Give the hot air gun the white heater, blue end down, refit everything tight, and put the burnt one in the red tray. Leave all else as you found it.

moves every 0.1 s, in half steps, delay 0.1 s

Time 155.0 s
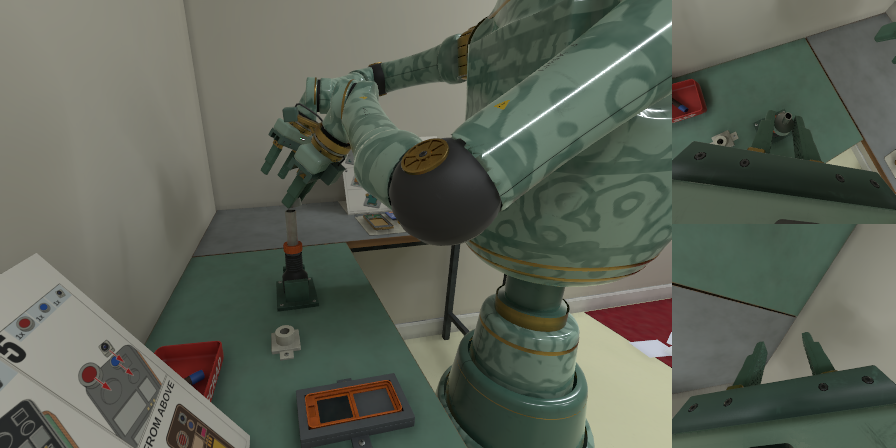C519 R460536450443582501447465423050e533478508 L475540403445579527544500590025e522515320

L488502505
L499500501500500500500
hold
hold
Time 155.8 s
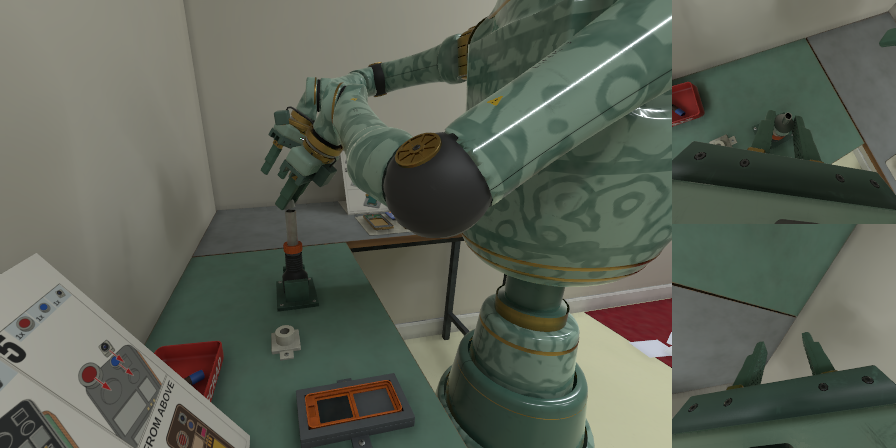C519 R460536450443582501447465423050e533478508 L474542403445579527544500590025e522516320

L501506499
L503504497
L504500499
L506500497
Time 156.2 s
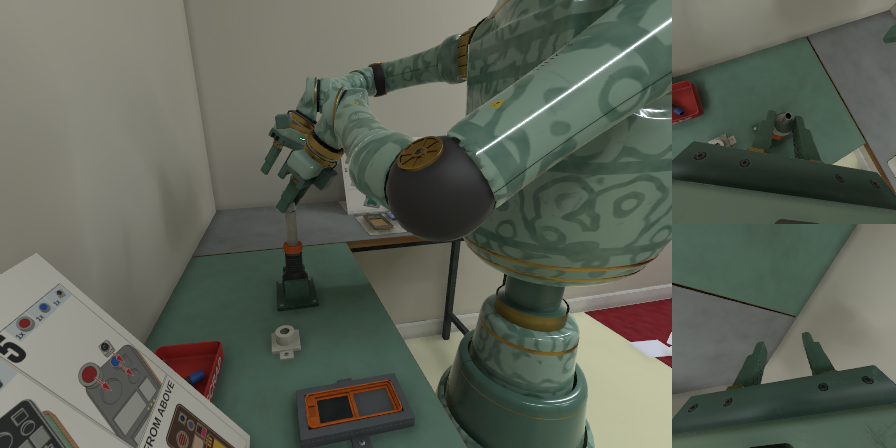C519 R460536450443582501447465423050e533478508 L474543403445579527544500590025e523516320

hold
L504500499501500501500
L504500499503500506500
L504502499505500509500
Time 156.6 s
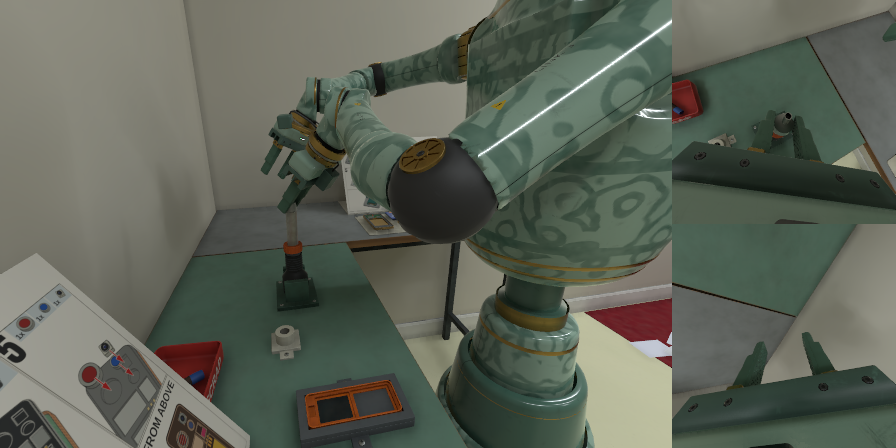C519 R460536450443582501447465423050e533478508 L475543403443578528544500590025e523517319

L503502497505500512500
L503504497507500513500
L503504500508500514500
L501504499506500516500
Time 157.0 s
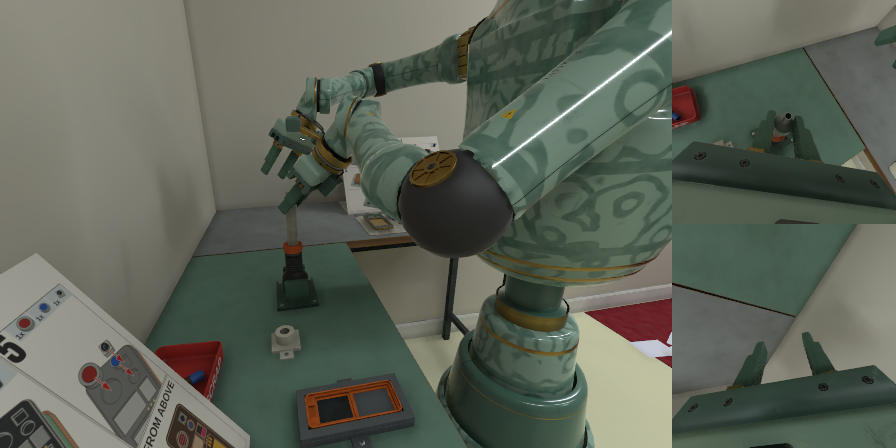C519 R460536450443582501447464423050e533478508 L475543403436570532544500590025e526519316

L501504499505500514500
L503502500505500512500
hold
hold
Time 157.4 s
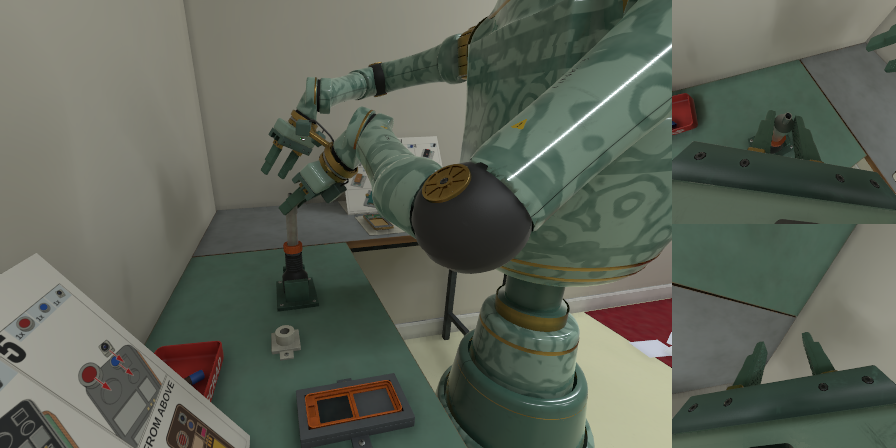C519 R460536450443582501447465423050e533478508 L475543403430563534544500590025e528521314

hold
L501508499
L501514499
L501520499
L500522500
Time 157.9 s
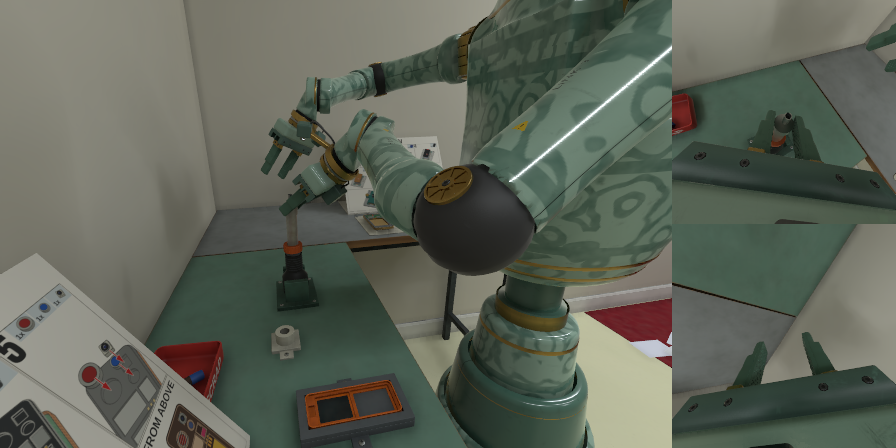C519 R460536450443582501447464423050e533478508 L475544403430563534544500590025e528521314

L501522499
L501520499
hold
hold
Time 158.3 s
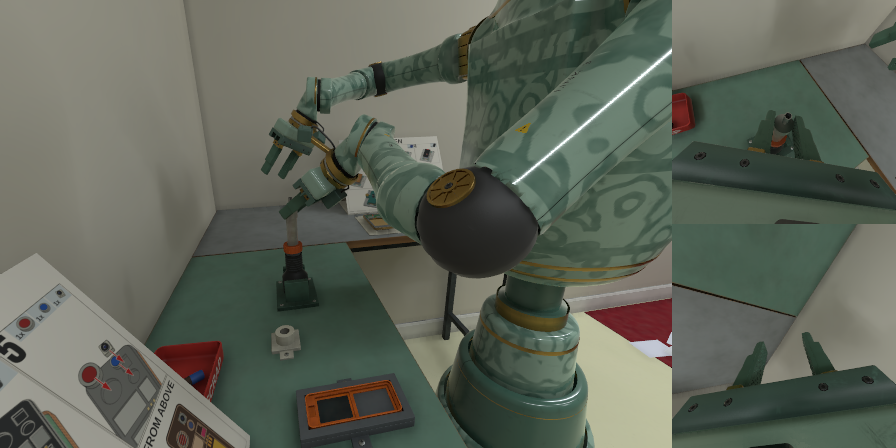C519 R460536450443582501447464423050e533478508 L475546403430562534544500590025e528522314

L501512499
L501506499
L500502500
L500498500
L501496499
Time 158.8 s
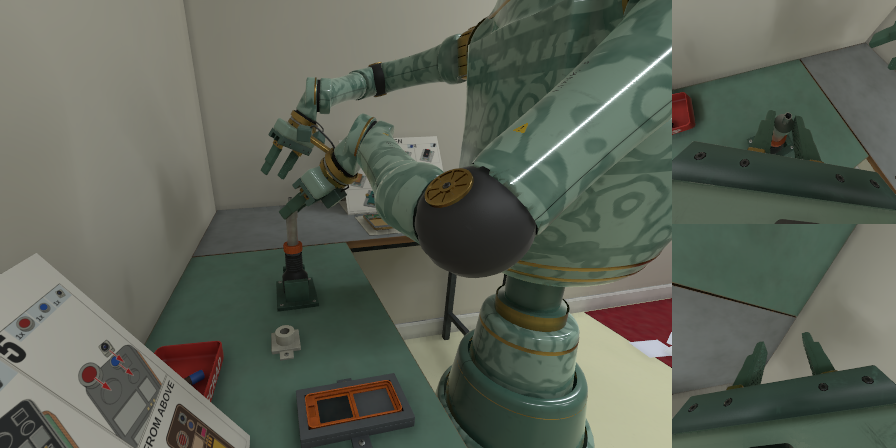C519 R460536450443582501447465423050e533478508 L475546403431564534544500590025e528522314

hold
hold
L500498500501500501535
hold
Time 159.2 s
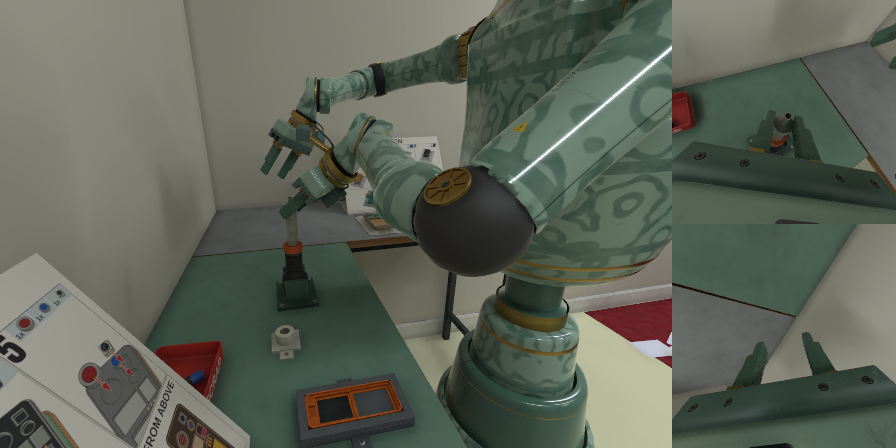C519 R460536450443582501447465423050e533478508 L475545403430563534544500590042e528521314

L501498499500500500500
hold
Le506508503
Le524528511
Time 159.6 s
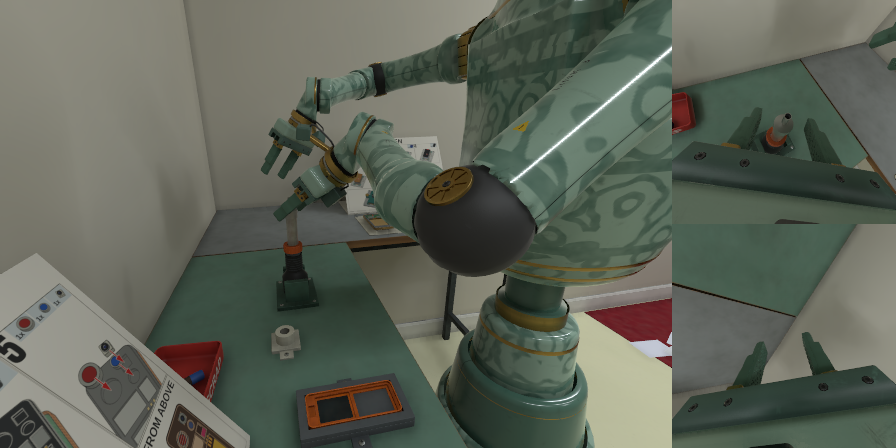C519 R460536450443582501447465423050e533478508 L475545403431563534544500590060e528522314

Le540546520
Le550552527
Le552550533
Le554546535
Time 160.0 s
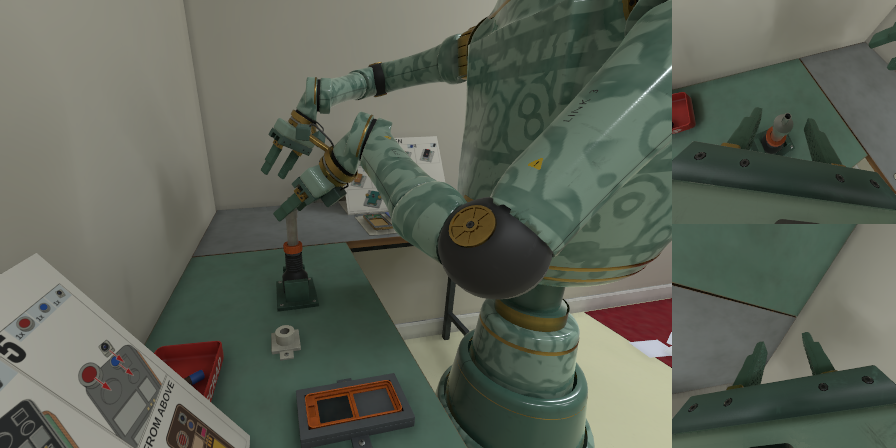C519 R460536450443582501447465423050e533478508 L475545403431564534544500590060e538532319

L506496497e539532524
L513490493e521516508
L526478487
L539468480
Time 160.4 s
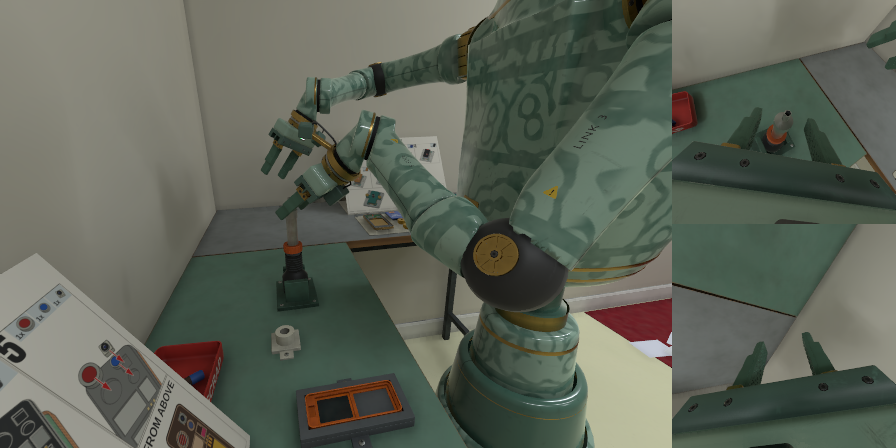C519 R460536450443582501447465423050e533478508 L479542401431563534544500590060e543536321

L556468473
L569472466
L582480462
L585484460
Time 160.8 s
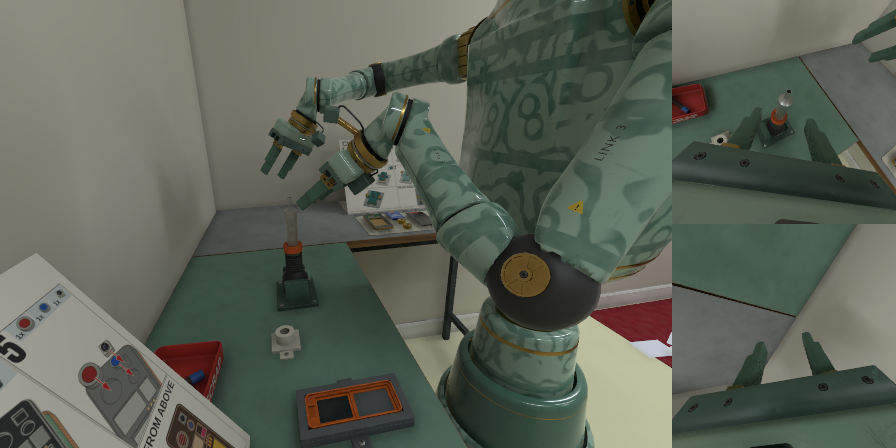C519 R460536450443582501447464423050e533478508 L491537395430563534544500590060e551540317

L571490467e550520484
L548494478e547518498
L525498488e532512506
hold
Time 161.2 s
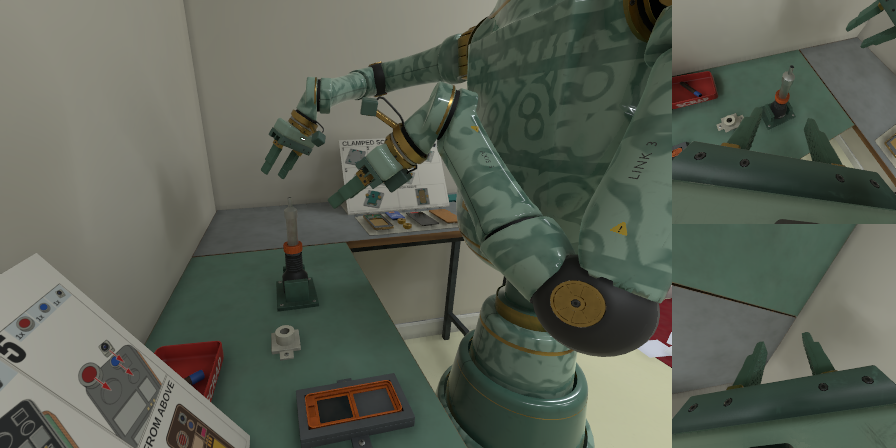C519 R460536450443582501447464423050e533478508 L502536389431563534544500590060e560544315

hold
hold
hold
hold
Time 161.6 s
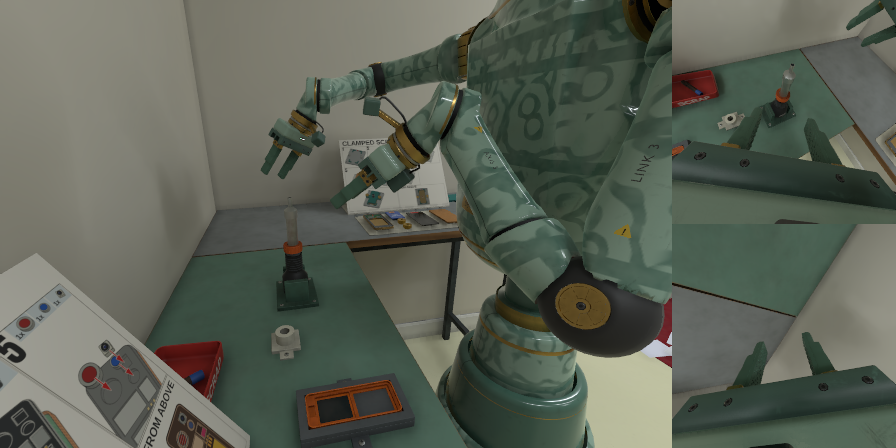C519 R460536450443582501447465423050e533478508 L502536389431563534544500590060e560544315

hold
hold
hold
hold
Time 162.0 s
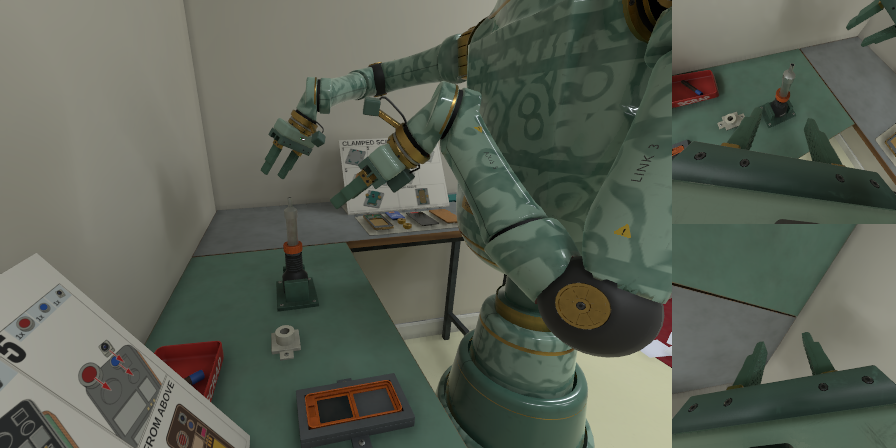C519 R460536450443582501447465423050e533478508 L502536389431563534544500590060e560544315

done
